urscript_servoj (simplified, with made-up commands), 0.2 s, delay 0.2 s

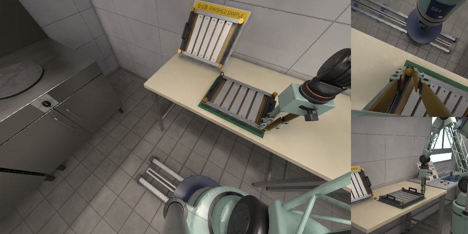R joints 11 20 141 0 20 163, 484 -87 78, 0 0 -100, -11 99 0, 25. Torso joints 41. Base. Camera 42 236 634, 47 20 -86, 39 -92 0
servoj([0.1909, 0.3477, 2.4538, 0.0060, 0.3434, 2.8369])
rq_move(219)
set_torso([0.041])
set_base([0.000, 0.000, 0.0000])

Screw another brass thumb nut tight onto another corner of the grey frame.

servoj([0.1909, 0.3460, 2.4531, 0.0059, 0.3458, 2.8370])
rq_move(196)
set_base([0.000, 0.000, -0.0003])
